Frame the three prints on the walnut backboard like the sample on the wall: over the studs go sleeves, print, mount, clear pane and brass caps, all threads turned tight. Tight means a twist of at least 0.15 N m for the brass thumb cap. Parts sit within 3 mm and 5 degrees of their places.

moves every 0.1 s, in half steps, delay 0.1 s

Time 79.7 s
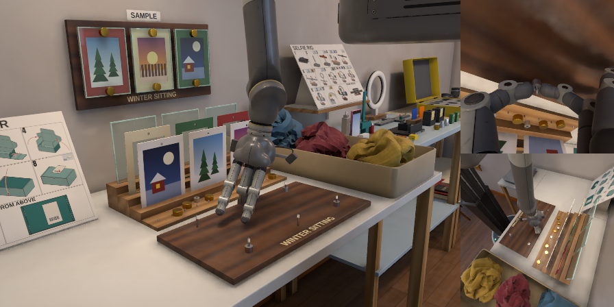C515 R507596482481598497469491405009t500482658i530611668m500514660r470617664e518430474

hold
hold
R500502500i500505497m500498499
Rt500501500i500502499m500499500
Rt500499500i500499500m500501500
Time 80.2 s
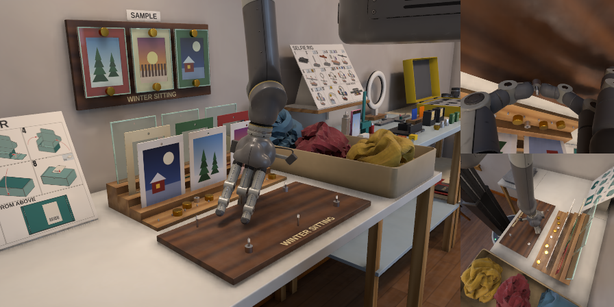C515 R507597482481598497469491405009t500482658i530613666m500514660r470617664e518430474

Rt500497500m500502500
Rt500496500i500497502m500504500
Rt500496500i500506496m500506500r500503497
Ri500509493r500505495
R500492500i500511492
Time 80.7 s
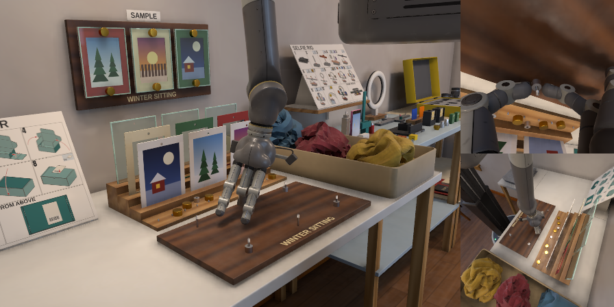C515 R507597482481598497469491405018t500478658i530615665m500519660r470616664e518430474

R500478500i500508493r500509492
R495466510i500506495r500508493
R488458523502504500500
R481464543502506502500i500502498r500503497e545470517
R469480562502508502500r500503497e531490516
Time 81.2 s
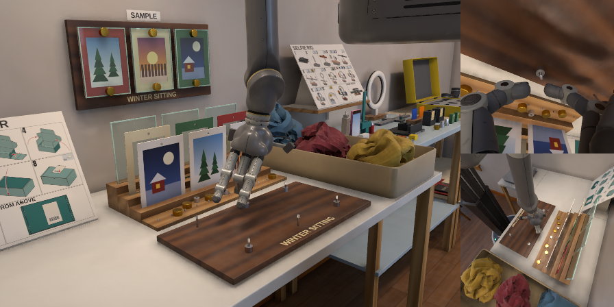C515 R504588487480598499467492406020t500478658i530624658m500520660r470620661e525422475

R464492578502508502500e488508495
R460500581502508502500r500503497e459522481
R462506575502508500500
R472516560r500503497
R481524541502502500500r500503497
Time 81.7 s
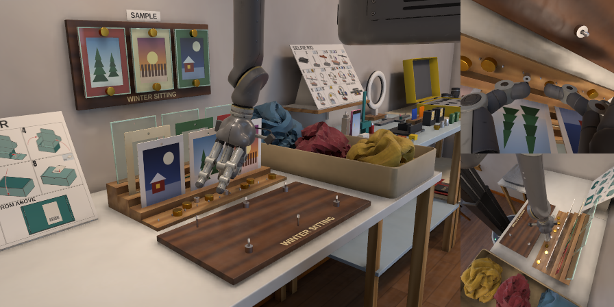C515 R495589508479598501461492408020t500477658i530624657m500520660r470617664e517429472

R490524521
R496518506502502502500r500505496
R500508502
hold
Rr500505496
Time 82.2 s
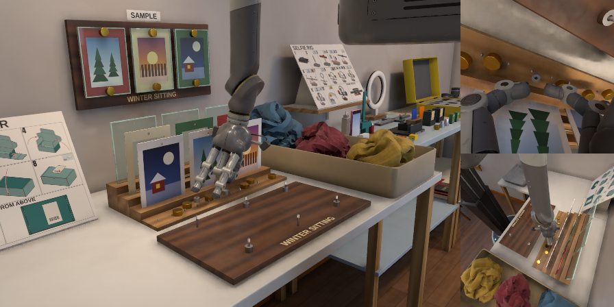C515 R493593511478598502460493409020t500477658i530624657m500520660r470620661e516433473

Rr500504496
R500502498
R502508498r500504496
R502514498
R500520500
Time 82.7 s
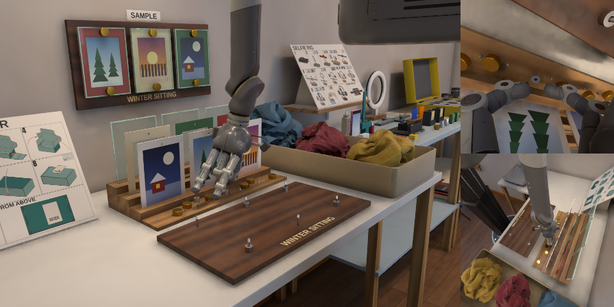C515 R494594510478598502460493409020t500477658i530624657m500520660r470621660e517435474

R500522500
R500518500
R500512500
R500504500
hold
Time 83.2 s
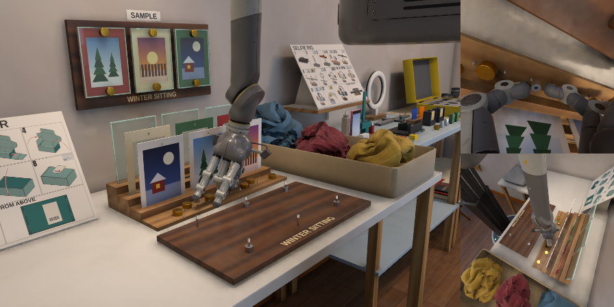C515 R494599510478598502460493409020t500477658i530624657m500520660r470621660e517439475

hold
Rt500502500m500497500r500503497
Rt500505500m500495500
Rm500495500
Rt500504500m500495500r500504496
Rt500503500m500495500
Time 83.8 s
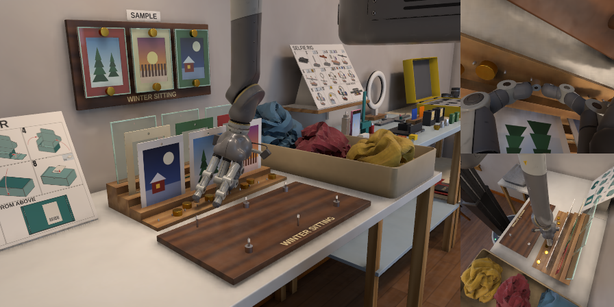C515 R494598510478598502460493409010t500482658i530624657m500515660r470620661e517438475

Rt500503500m500495500
Rt500500499i500500501m500498498r500504496
Rt500501498i500495504m500496497r500501499
Ri500493506r500498502
R500498500t500503499i500493506m500496499r500496503
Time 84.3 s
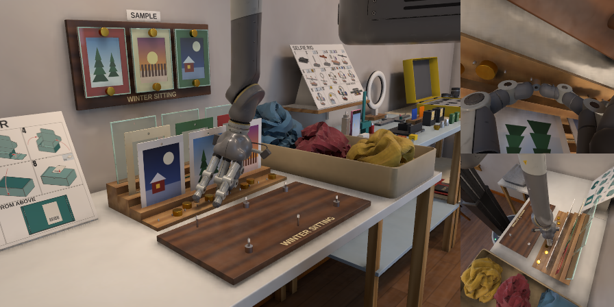C515 R494598510478598502460493409008t500482657i530621660m500513659r470618663e517438475

R500492500i500492506r500496503
R500476500i500492506
R500460498i500492506m500496498r500495503
R509452489i500492505r500495503
R518452477i500493504m500495498r500495503
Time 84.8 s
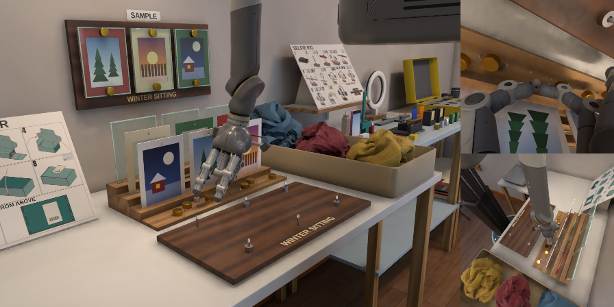C515 R494590509478598502460493409007t500482658i530610669m500513660r470611668e517431473

R529464460t500503498r500494503
R540480443i500496502r500494503e551458520
R545492437r500494503e547470519
R542496443e506484496
R536500444498498500500
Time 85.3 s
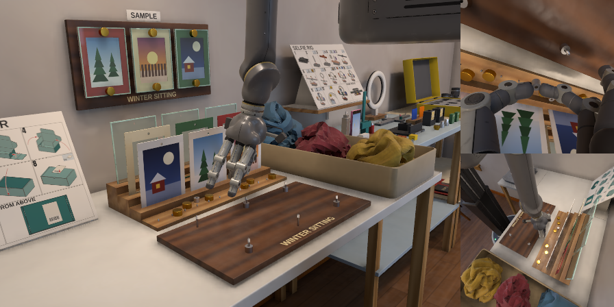C515 R505585495478598502460493409007t500482658i530603672m500513660r470603672e525420475

R539500437498498500500
R551500428
R558498424498500500500
R558500420
R558500418498500500500
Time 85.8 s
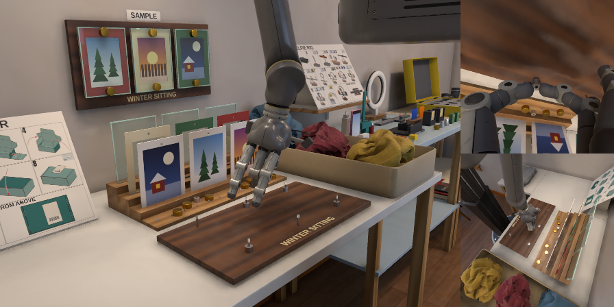C515 R519585475478598501460492409007t500482658i530603672m500513660r470603672e516420467

R556498420498500502500
R554498424
R553500428498500500500
R542500441
R527500460498498500500
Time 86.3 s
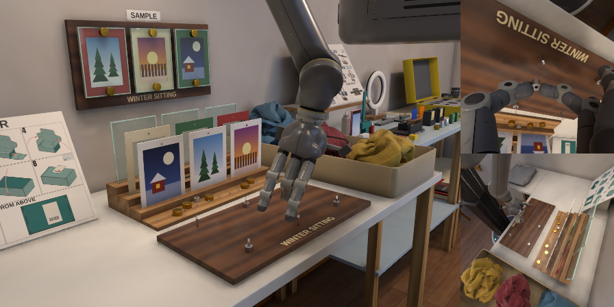C515 R533584455477597500460490409007t500482658i530603672m500513660r470603672e511426466

R514500479
R505500492
hold
hold
R500512500
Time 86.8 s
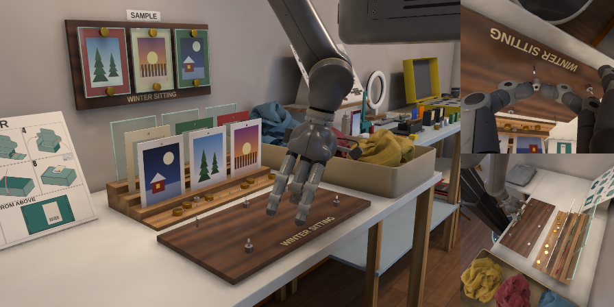C515 R535584453477597499461490408007t500482658i530603672m500513660r470603672e511427466

R500524500
R500528500
R500526500
R502528500
R502530500
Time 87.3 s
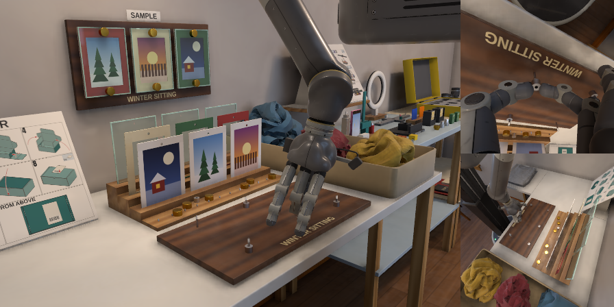C515 R535591453477597499461490408007t500482658i530603672m500513661r470603672e509436468

R500526500
R500522500
R500512500
hold
hold
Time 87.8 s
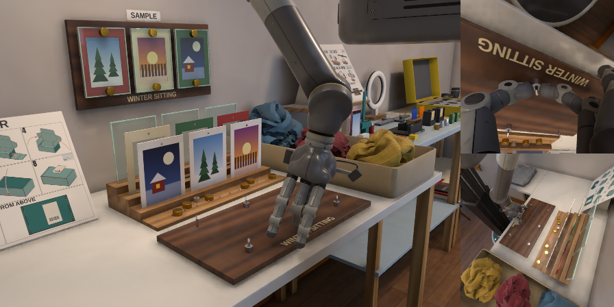C515 R536596453477597499461490408007t500482658i530603672m500513661r470603672e509441469

R500500500t500502499m500496498
R500502500t500501500m500499500
Rt500499500m500501500
Rt500498500m500502500
Rt500496500m500504500
Rt500495500i500508495m500507500r500508495
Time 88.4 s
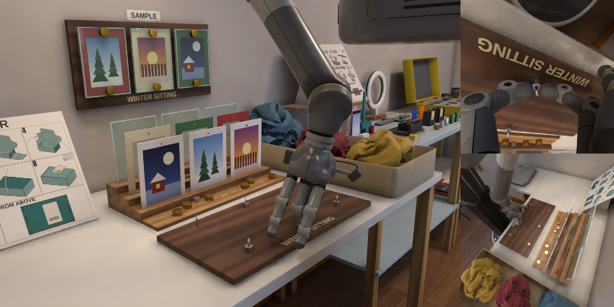C515 R535596453477597499461490408011t500481658i530603672m500515661r470603672e509441469

Ri500513492r500513492
Ri500514490r500514491
R500498500t500499500i500512491r500511492
Ri500510493r500510493
Ri500506496r500508494
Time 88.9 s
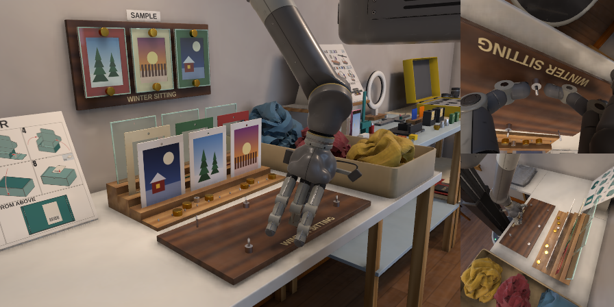C515 R535596453477597499461490408020t500477658i530622659m500520661r470621660e509441469

Ri500504497
hold
Rt500499500m500501499
R500490500t500497500m500504499
R500478500
R494464504
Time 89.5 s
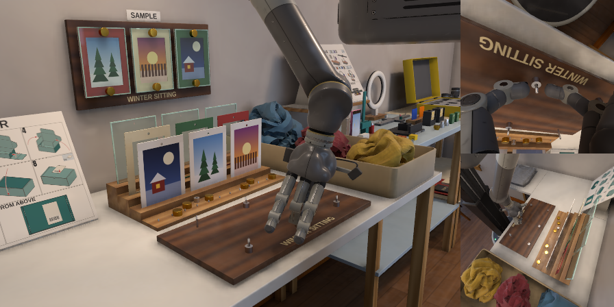C515 R535594453477597499461490408025t500475658i530624657m500523660r470625657e509438468

R487452511500502500500
R470458528500504500500
R451474545500506500500
R435488561500508500500
R427496569500508500500
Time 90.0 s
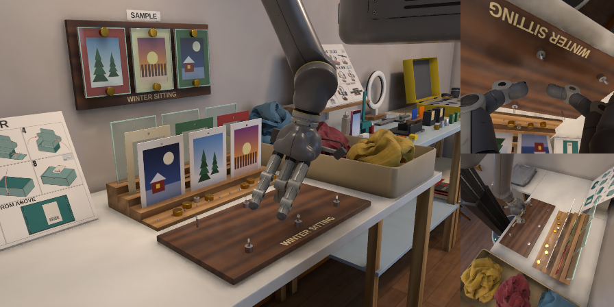C515 R525585462477597500457490410027t500474658i530624657m500524660r470625657e512423465

R425500571500510500500
R425500571500510500500
R423498571500510500500
R423500569500508500500
R425500569500508502500
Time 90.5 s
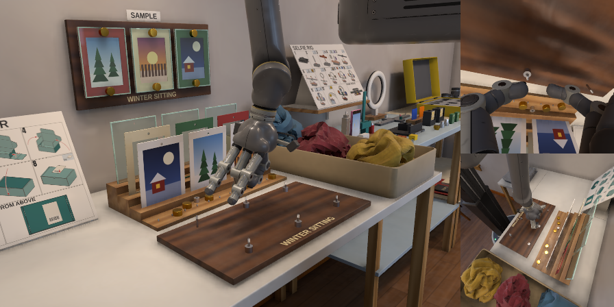C515 R503585482478597502449490414027t500474658i530624657m500524660r470625657e519419469

R425500569500508502500
R429504567
R433506565500502500500e605552576
R450514552
R468526532500502502500
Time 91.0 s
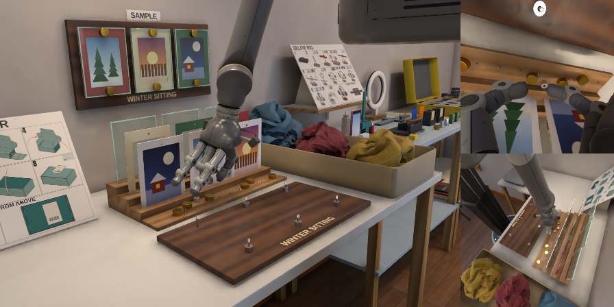C515 R484588500478597503445490417027t500474658i530624657m500524660r470625657e540430486

R481532513
R494526502
R500516500
hold
hold
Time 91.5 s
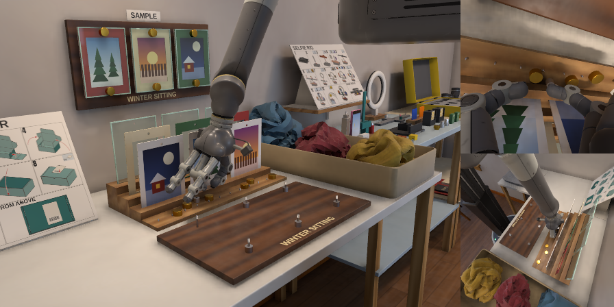C515 R482593501477597503445490417027t500474658i530624657m500524660r470625657e539436488

hold
R500506498
R502512498
R502518498
R500522500
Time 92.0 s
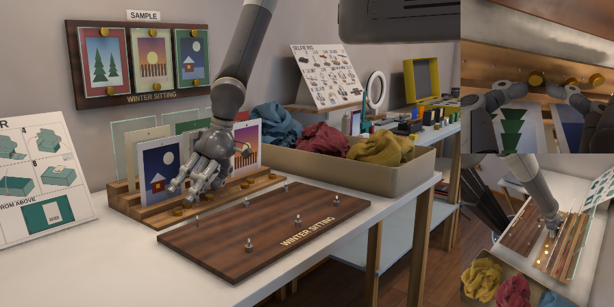C515 R482595501477597503445490417027t500474658i530624657m500524660r470625657e538438487

R500520500
R500514500
R500506500
hold
hold
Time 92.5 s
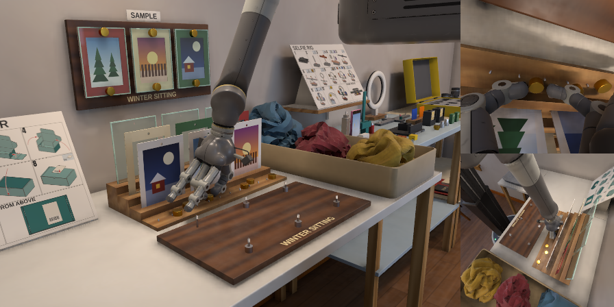C515 R482598501477597503445490417027t500474658i530624657m500524660r470625657e537441487

Rt500507500m500492500
Rm500489500
hold
Rt500499500m500499500
Rt500501498i500498502m500497497r500499501
Rt500502498i500493506m500496497r500495504
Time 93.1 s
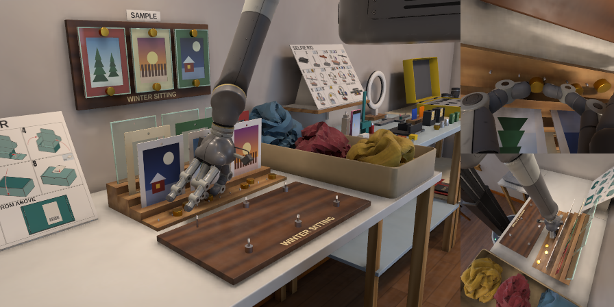C515 R482598501477597503445490417018t500477659i530624657m500519661r470625657e537441487

R500498500t500503498r500492507
R500492500i500492506m500495498r500492507
R506490496i500492506r500492506
R519494489i500492506r500495504
R525498486i500492505r500496503
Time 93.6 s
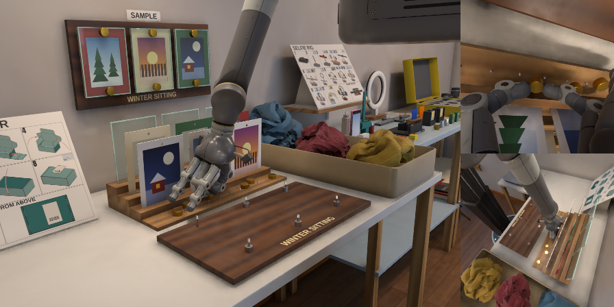C515 R483597500477597503445490417017t500478658i530614666m500518660r470614666e536438486

R523502490r500496502
R517506491r500499501
R510510495i500495502r500499501
Ri500496502r500497502
Rr500500499
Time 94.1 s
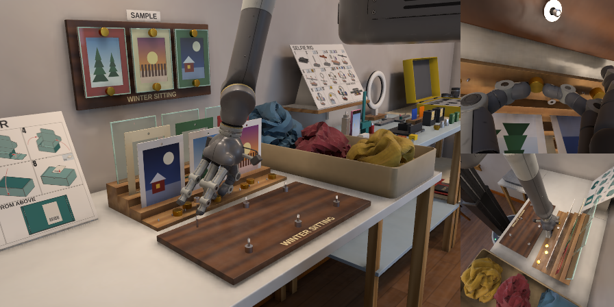C515 R488598498477597503445490417017t500478657i530605671m500518660r470612668e532437484

R502502500
Ri500499501r500499500
Rr500494504
Rt500501500m500497499r500496502
Rt500500501i500500499m500499500r500502499
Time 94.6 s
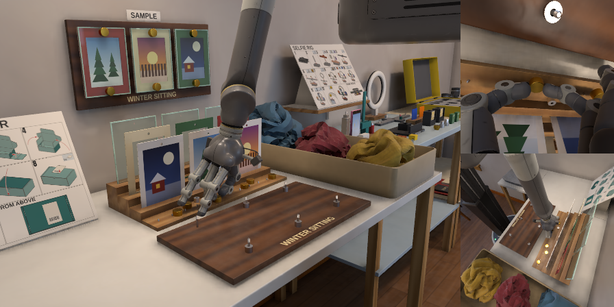C515 R488598498477597503445490417017t500478657i530603672m500518660r470607670e532437484

Rt500498500m500502500
Rt500497500i500501499m500503500
Rt500495500m500505500
R498500500t500497500i500505498r500502498
Ri500510494m500503500r500508494
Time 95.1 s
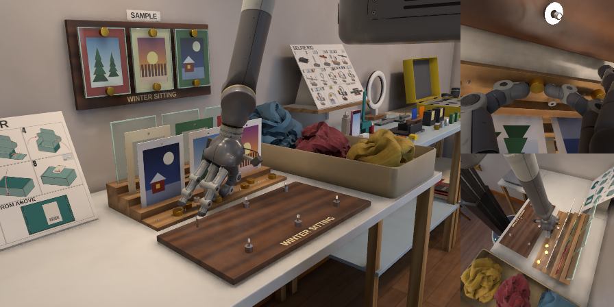C515 R488598498477597503445490417024t500475657i530603671m500522660r470611668e532437484

Ri500513492r500511492
Ri500513491r500510492
Ri500511492r500506495
Ri500508494r500503497
Ri500505496
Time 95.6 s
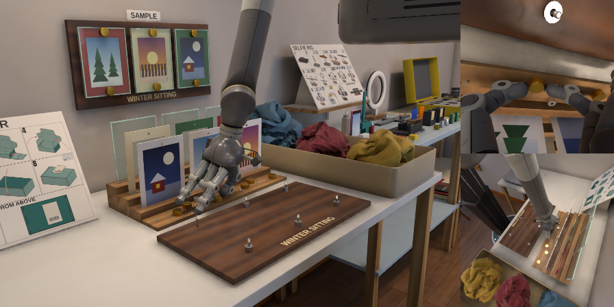C515 R488598498477597503445490417027t500474657i530621660m500524660r470620661e532437484

hold
Ri500501499r500505496
hold
R500494500m500498499r500503497
R500482500t500502500i500498502m500495498r500499501
R496468500t500501500i500500499m500499499r500500499
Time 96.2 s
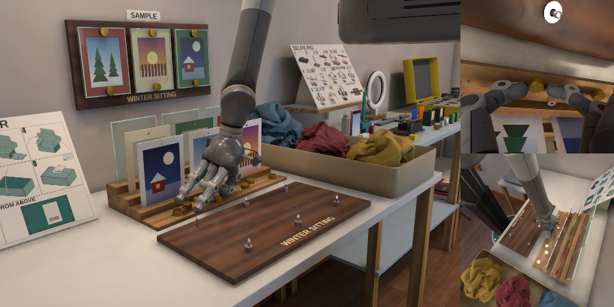C515 R488597498477597503445490417026t500474657i530625657m500523660r470624657e532435484

R490454499502504504500t500502500i500498502m500497499r500497502
R476456496503510508500t500502501i500501499m500499501r500500499
R458474495505514512500t500501500i500502498m500498500r500503497
R450490496505516514500t500502499i500498501m500496499r500502498
R452506500505516512500t500501500i500502498m500499500r500506495
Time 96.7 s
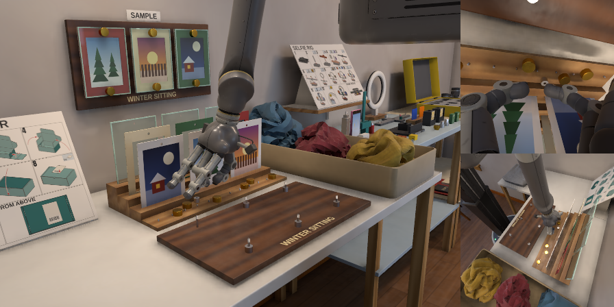C515 R481588497470595508439487422021t500476658i530622660m500520659r470619662e519427473

R464520503505512510500i500505496m500501501
R480524501i500503497r500508493
R492518499i500505496r500503497
R500510500r500501499
hold
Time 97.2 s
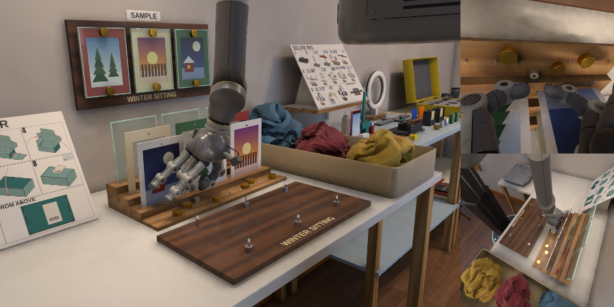C515 R474593498465593512435485426020t500477658i530623658m500520660r470624657e512433469

R500500500
hold
R500502500
R500506500
R500512500
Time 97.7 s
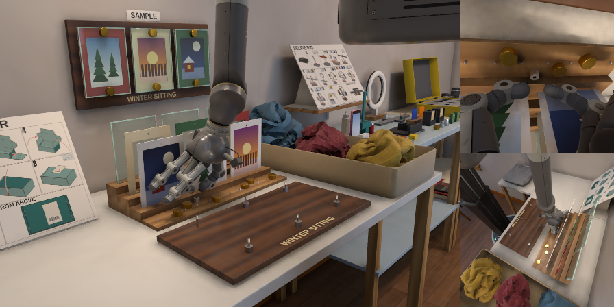C515 R474593498465593512435485426020t500477658i530624657m500520660r470625657e511433469

R500520500
R500524500
R500518500
R500512500
hold
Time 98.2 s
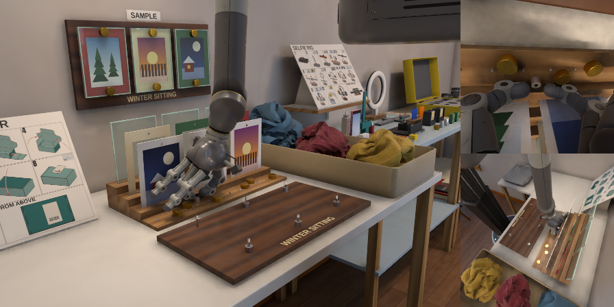C515 R474598498465593512435485426020t500477658i530624657m500520660r470625657e510438469

hold
Rt500501500m500499500
Rt500505500m500495500
R500500500
Rt500505500m500495500
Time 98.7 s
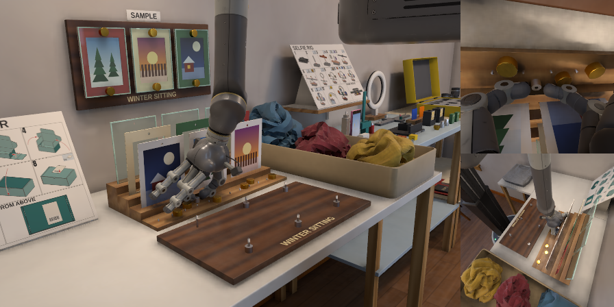C515 R474598498465593512435485426016t500479658i530624657m500518660r470625657e510438469

Rt500504500m500495500
Rt500503500m500495500
Rt500499499m500499499
Rt500501498i500496503m500496497r500497503
Ri500493506r500493506
